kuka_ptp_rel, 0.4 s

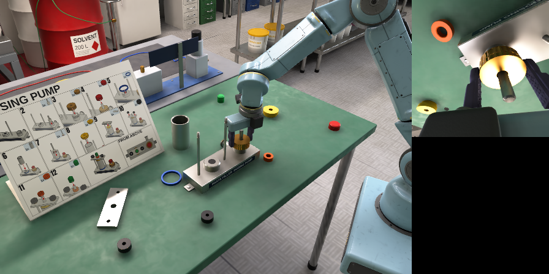R joints 30 36 43 110 -47 54 -130, 530 11 69, 0 1 -100, 54 84 0, 54. Torso joints 515. Base. Camera 241 817 693, 38 -71 -59, -88 -48 0

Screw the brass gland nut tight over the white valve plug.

PTP_REL {A1 -8.36, A2 -3.78, A3 -9.66, A4 1.95, A5 9.52, A6 -4.53, A7 41.23}
GRIP(45.0)
